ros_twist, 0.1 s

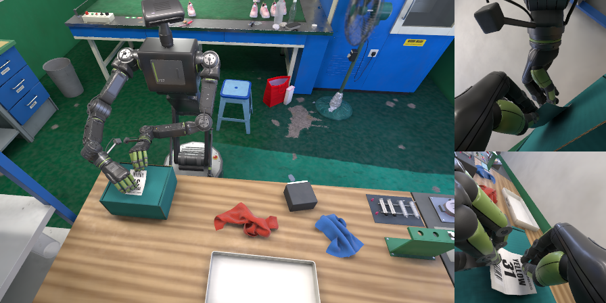R 677 -61 168, 21 35 -91, 47 78 41, 0, tips 15 42 123, 22 52 126, 4 50 125, -13 51 122, -28 53 109. L 598 -64 183, 86 20 -47, -49 5 -87, 0, tips 14 -40 124, 19 -50 125, 4 -50 125, -12 -46 121, -28 -48 109. Base. Camera 1172 391 1045, -63 -5 -77, -7 100 0

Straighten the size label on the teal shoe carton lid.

right_twist: {linear: {x: 0.007, y: -0.005, z: -0.022}, angular: {x: 0.00, y: 0.00, z: 0.00}}
right_gripper: {position: 0.000}
right_thumb: {thumb_x: 0.000, thumb_y: 0.000, thumb_z: 0.000}
right_index: {index_x: 0.000, index_y: 0.000, index_z: 0.000}
right_middle: {middle_x: 0.000, middle_y: 0.000, middle_z: 0.000}
right_ring: {ring_x: 0.000, ring_y: 0.000, ring_z: 0.000}
right_little: {little_x: 0.000, little_y: 0.000, little_z: 0.000}
left_twist: {linear: {x: 0.005, y: -0.001, z: -0.001}, angular: {x: 0.00, y: 0.00, z: 0.00}}
left_gripper: {position: 0.000}
left_thumb: {thumb_x: 0.000, thumb_y: 0.000, thumb_z: 0.000}
left_index: {index_x: 0.000, index_y: 0.000, index_z: 0.000}
left_middle: {middle_x: 0.000, middle_y: 0.000, middle_z: 0.000}
left_ring: {ring_x: 0.000, ring_y: 0.000, ring_z: 0.000}
left_little: {little_x: 0.000, little_y: 0.000, little_z: 0.000}
cmd_vel: {linear: {x: 0.000, y: 0.000}, angular: {z: 0.00}}
